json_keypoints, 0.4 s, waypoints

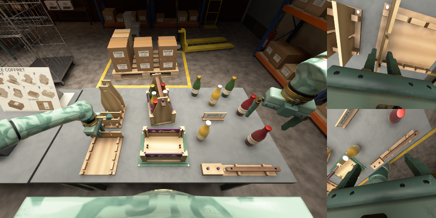R 360 -377 309, -1 0 -100, -48 -88 0, 110. L 432 344 66, 0 0 -100, -100 0 0, 26. Base. Head 0 52. Camera 106 0 692, 62 0 -78, 0 -100 0
{"right": {"points": [360.3, -377.6, 429.2, 390.6, -320.0, 309.2, 328.7, -434.4, 309.2]}, "left": {"points": [431.1, 344.6, 186.3, 408.8, 344.3, 66.2, 454.6, 344.5, 66.5]}, "base": [0.0, 0.0, 0.000], "head": [0.000, 0.900]}

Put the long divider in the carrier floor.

{"left": {"points": [431.2, 344.4, 186.1, 421.9, 344.2, 66.0, 441.9, 344.3, 66.1]}}
